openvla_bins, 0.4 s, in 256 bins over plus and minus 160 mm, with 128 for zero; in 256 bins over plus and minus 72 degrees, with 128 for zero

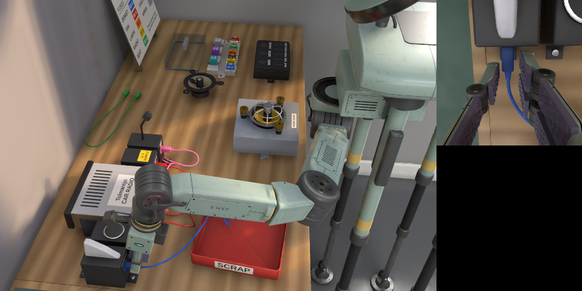R -179 255 1055, -23 71 66, 14 -65 75, 21. Base. Camera 960, 0 -75 -66

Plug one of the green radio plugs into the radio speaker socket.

151 78 130 104 126 141 68 128 128 128
